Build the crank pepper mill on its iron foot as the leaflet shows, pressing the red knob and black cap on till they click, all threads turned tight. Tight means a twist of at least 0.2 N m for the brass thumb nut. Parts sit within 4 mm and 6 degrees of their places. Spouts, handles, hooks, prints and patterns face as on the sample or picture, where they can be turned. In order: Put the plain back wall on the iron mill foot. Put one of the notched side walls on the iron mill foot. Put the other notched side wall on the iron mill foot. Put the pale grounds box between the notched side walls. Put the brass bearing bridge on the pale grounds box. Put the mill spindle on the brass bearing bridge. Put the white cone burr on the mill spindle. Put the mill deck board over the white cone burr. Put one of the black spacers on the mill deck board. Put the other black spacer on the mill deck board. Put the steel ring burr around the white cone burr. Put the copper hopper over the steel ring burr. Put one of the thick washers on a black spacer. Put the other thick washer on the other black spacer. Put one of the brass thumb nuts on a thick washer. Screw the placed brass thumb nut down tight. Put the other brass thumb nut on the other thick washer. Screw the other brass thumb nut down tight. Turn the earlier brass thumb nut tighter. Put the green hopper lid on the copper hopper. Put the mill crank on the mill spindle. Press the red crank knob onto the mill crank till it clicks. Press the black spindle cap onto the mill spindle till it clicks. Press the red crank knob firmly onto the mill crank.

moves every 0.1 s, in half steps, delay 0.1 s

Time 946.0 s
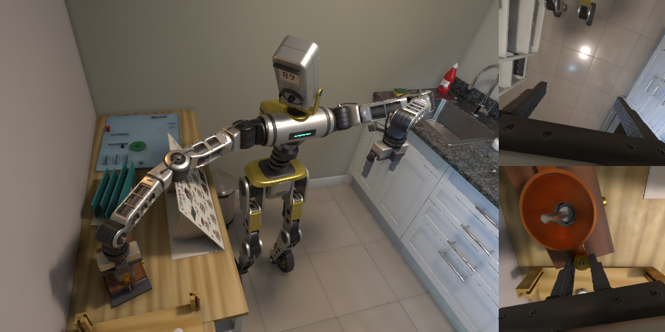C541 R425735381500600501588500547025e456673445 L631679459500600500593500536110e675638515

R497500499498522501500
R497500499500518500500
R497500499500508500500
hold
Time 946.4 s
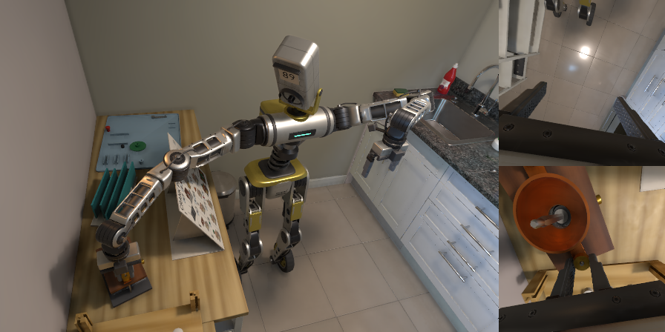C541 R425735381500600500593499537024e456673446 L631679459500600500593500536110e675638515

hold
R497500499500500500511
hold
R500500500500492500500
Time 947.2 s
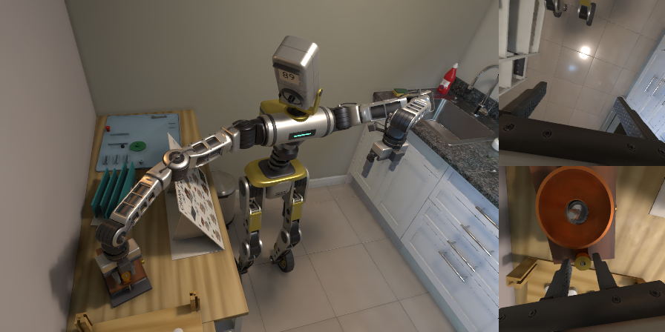C541 R424735381500600500569500572035e456673446 L630679459500600500593500536110e675638515

R500478500501432502500
R503456501
R514438500
R531434499
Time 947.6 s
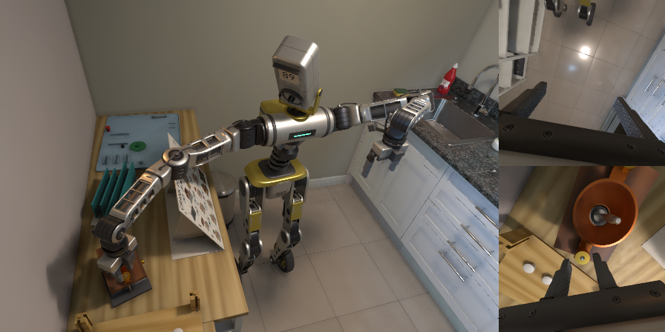C541 R425728381500600500535500594035e455672446 L630679459500600500593500536110e675638515

R561458499e480480527
R592486498
R607504500
R612506499
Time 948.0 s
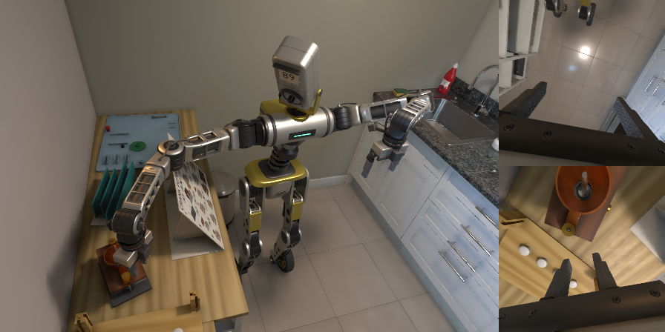C541 R440721381499600500536500593035e451668452 L630679459500600500593500536110e675638515

R610504497
R606504498
R590504499
R567504500
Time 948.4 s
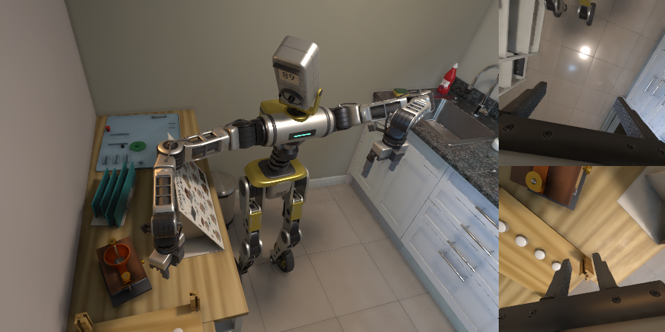C541 R462722381499600500536500593035e451668452 L631679459500600500593500536110e675638515

R535502499
hold
hold
hold
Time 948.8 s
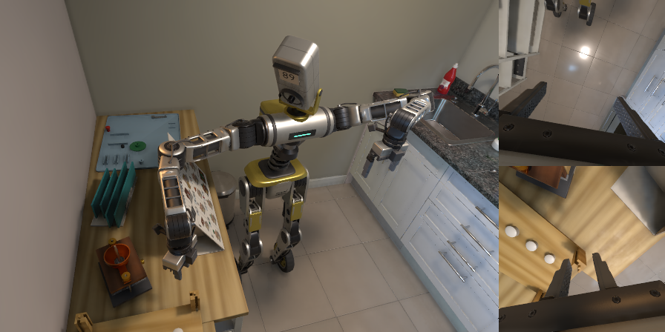C541 R469722380499600500536500593035e452668450 L630679459500600500593500536110e675638515

hold
B500500496
B500500490
B500500482
B500500475
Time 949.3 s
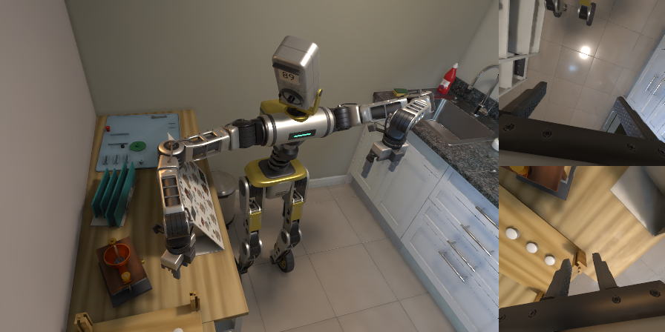C541 R467722382500600500537500593035e451668452 L630679458500600500594500535110e674638514

R498500501 B500500467
L499500498 B500500461
R498500501 B500500454
R498500501 B500500448
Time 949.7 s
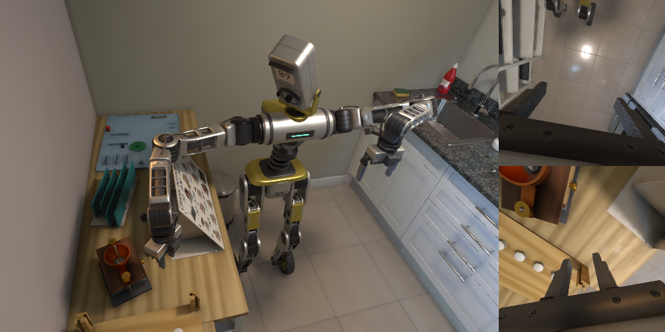C541 R453722391500600500545500589035e444668462 L623679452500600500596500527110e672638503

B500500442
L499500501 B500500437
B500500432
R499500502 B500500428
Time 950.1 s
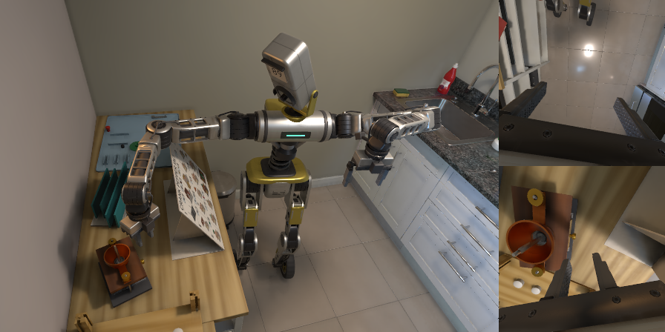C541 R432722410500600500560500580035e435668482 L609680442500600500600500510110e666638484

B500500424
L498500499 B500500421
B500500418
B500500416
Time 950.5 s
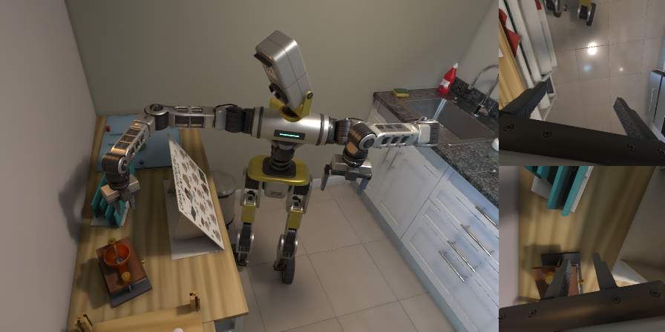C541 R408722441500600500576500565035e427668511 L588680433500600500599500488110e653638460

B500500415
B500500415
B500500415
B500500415
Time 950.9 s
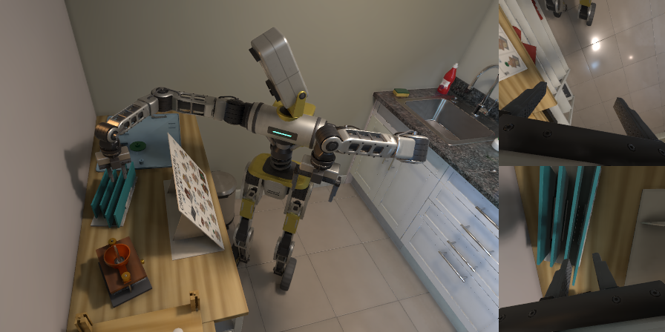C541 R391722481500600500590500544035e427668544 L563680428500600500593500463110e633638439

B500500416
B500500418
B500500421
B500500425
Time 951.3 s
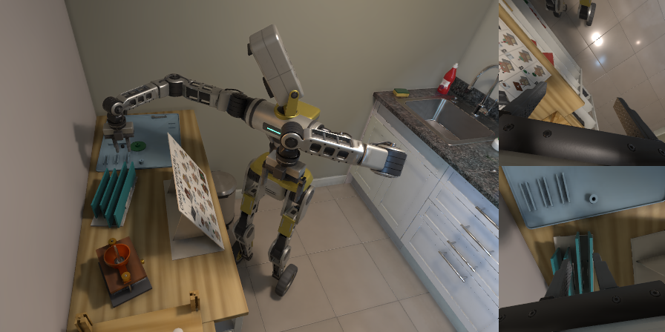C541 R384722524500600500598500520035e435668576 L538680430500600500581500441110e608638423

B500500429
B500500433
B500500438
L502500500 B500500443
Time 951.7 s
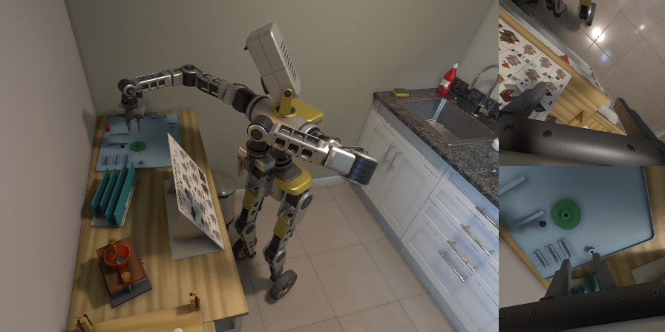C541 R388722561500600500600500499035e448668601 L517680436500600500566500425110e585638414

R499500498 B500500449
B500500455
B500500462
B500500469
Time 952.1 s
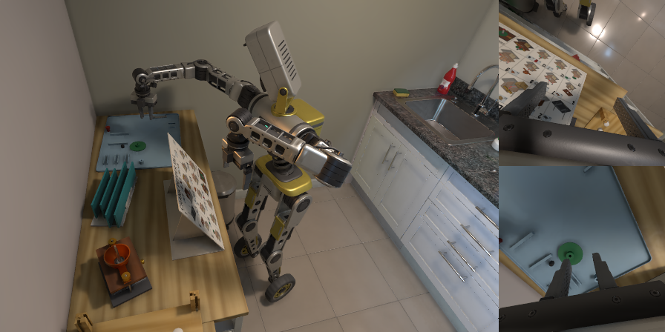C541 R395722587500600500599500483035e460668617 L503680444500600500554500416110e567638411

R499500498 B500500476
L502500499 B500500483
R498500496 B500500491
hold
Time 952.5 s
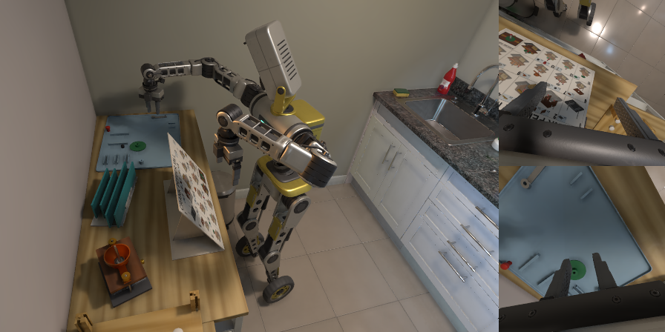C541 R399722599500600500597500476035e467668624 L497680448500600500547500412110e558638411

hold
hold
hold
R496506496503488501500
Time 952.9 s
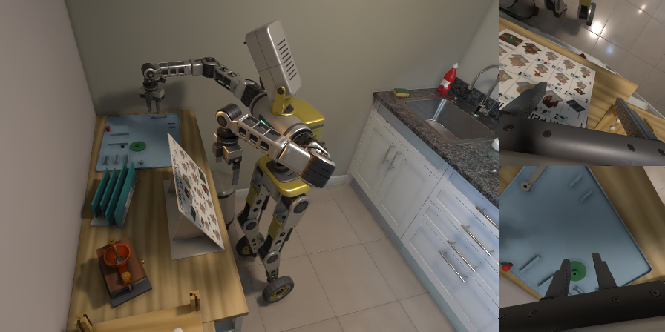C541 R399722599500600500597500475035e467668624 L497680448500600500547500412110e557638411

R490512489504476500500
R488516486506468499500
R488518484509464500500
R486520485509462500500
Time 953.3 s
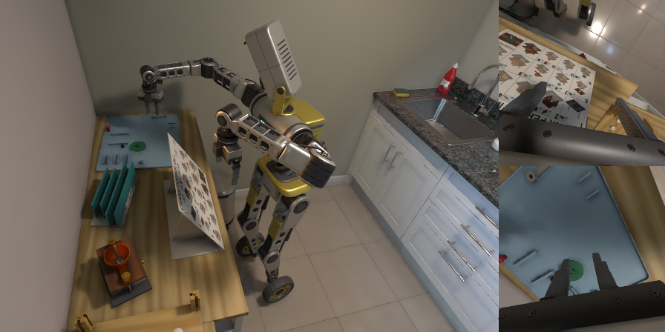C541 R398724598500600503599500490035e465668622 L497680448500600500547500412110e557638411

R486520485509462500500
R486518485507462501500
R485518483508462503503
R485518483508464503500
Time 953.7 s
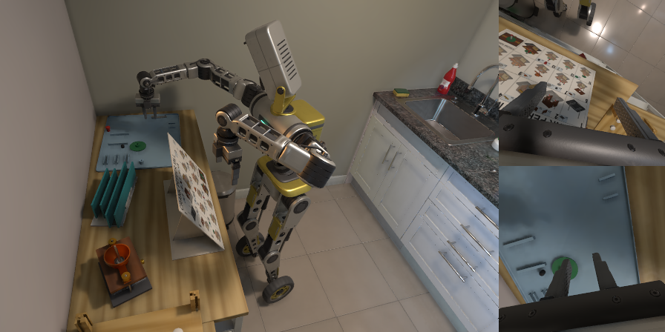C541 R395729594498600509598500518035e462668618 L497680448500600500547500412110e557638411

R485520483508464503500
R485520483508462503500
R485518483506462504500
R485518483506462504500
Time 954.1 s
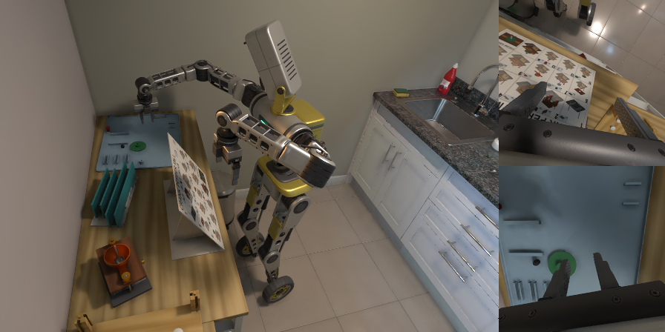C541 R392733591493599514590500544038e460669615 L497680448500600500547500412110e557638411

R485518483507464505503
R485518483507464505500
R484518481505462506500e497498495
R482518482504462507500
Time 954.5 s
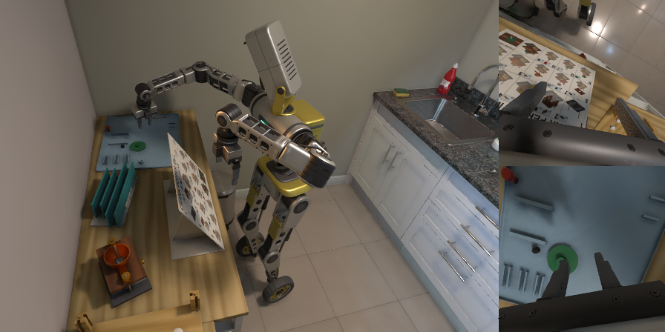C541 R388737587486598516574500567041e458670613 L497680448500600500547500412110e557638411

R481518480504462507500
R484520481505462506500
R483518479505462506500
R484518481504464507500
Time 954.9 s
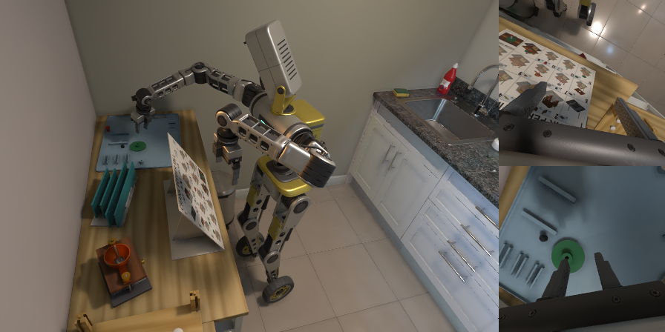C541 R385741583476596514552500585041e457670612 L497680448500600500547500412110e557638411

R484518481502464508500
R486518480502462508500
R485518478502462508500
R486524480502466508500
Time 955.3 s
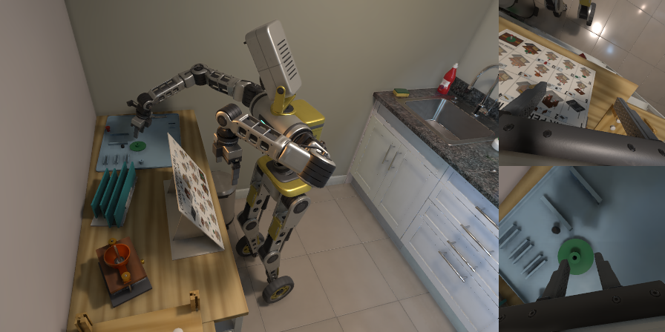C541 R381745579468594508527500596041e457672611 L497680448500600500547500412110e557638411

R488530484501472506500
R493526490502482504500
R496518497
R500510500
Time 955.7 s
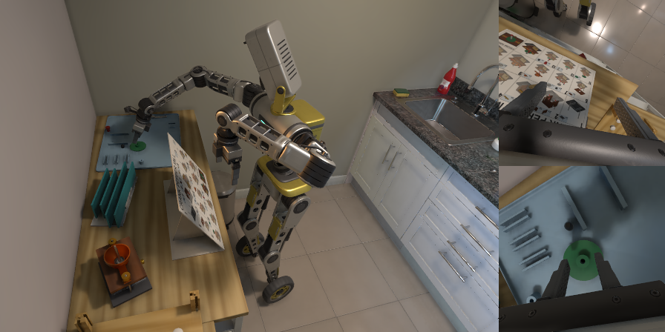C541 R379750575463593503506500600041e456675611 L497680448500600500547500412110e557638411

hold
hold
hold
R498510501
R498520501
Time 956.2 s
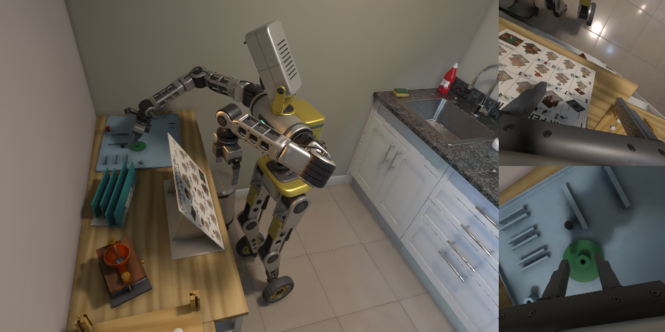C541 R379751575463593503506500600041e456675610 L497680448500600500547500412110e557638411

R500524500498500501500
R500522500
R500516500
R500512500
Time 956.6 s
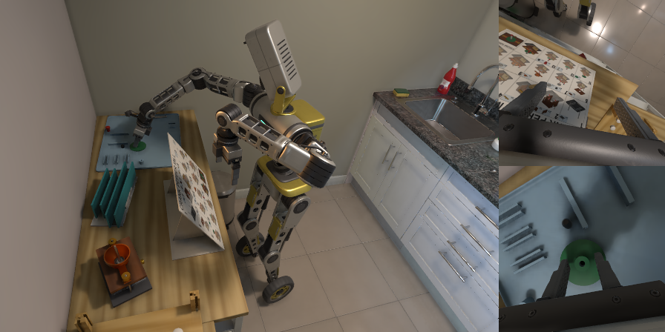C541 R379756575463593502506500600041e456677609 L497680448500600500547500412110e557638411

hold
hold
hold
R499500498500500500460
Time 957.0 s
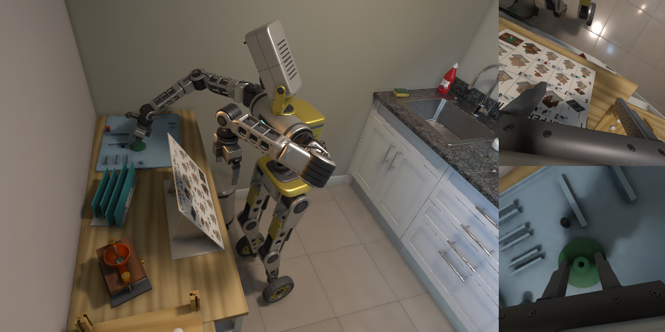C541 R379757575462593502506500600041e456677609 L497680448500600500547500412110e557638411

hold
hold
hold
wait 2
R500478500
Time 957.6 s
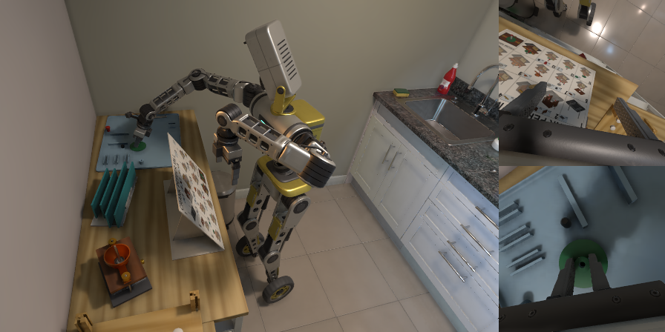C541 R379757575462593502506500600023e455677609 L497680448500600500547500412110e557638411

R500452500e505476511
R500422500
R501406502
R500400500
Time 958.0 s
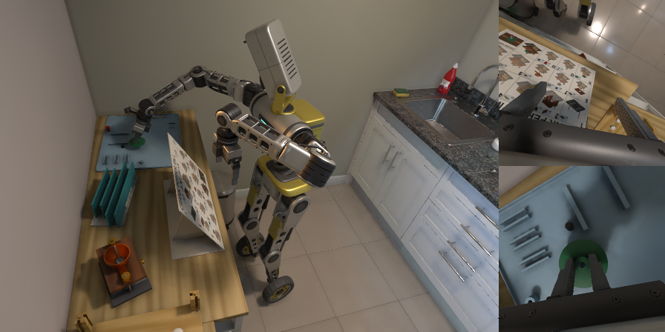C541 R379748575462593502506500600023e457673611 L497679448500600500547500412110e557637411

R500398500
R500398500
R500400500
R500408500
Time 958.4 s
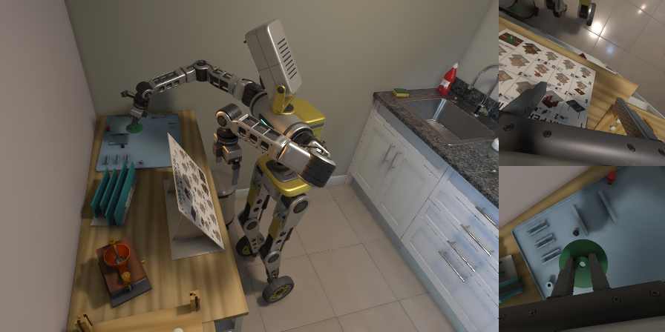C541 R379726575462593502506500600023e459668614 L497680448500600500547500412110e557637411

R500420500e503474496
R500442500e502474495
R500464500e500486496
R500484500
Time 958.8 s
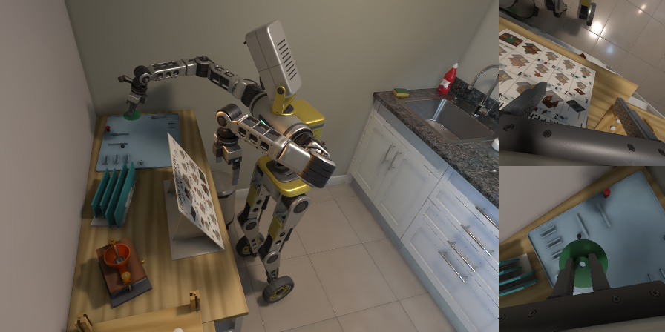C541 R379710575462593502506500600023e460662614 L497680448500600500547500412110e557638411

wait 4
R499500498
hold
R499500498
hold
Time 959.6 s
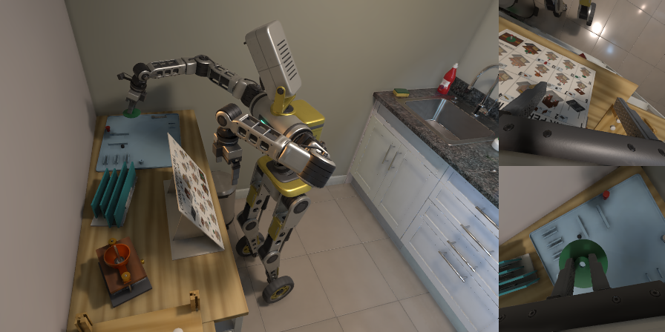C541 R379708575463593502506500600023e460662614 L497680448500600500547500412110e557638411

hold
B500500502
B500500509
R500500500 B500500520
R499500498 B500500531
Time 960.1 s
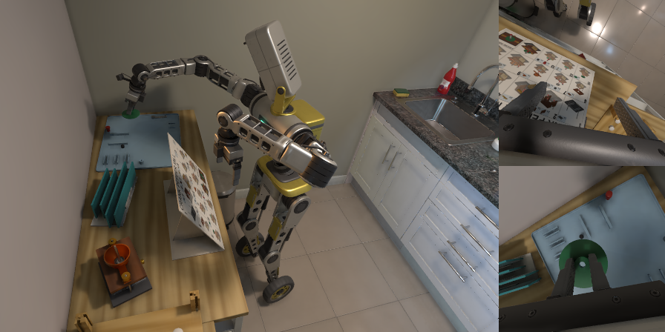C541 R378708572462593501504500600023e459662613 L498680447500600500549500413110e558638411

L501500497 B500500540
R500500496 B500500549
L502500499 B500500558
B500500565
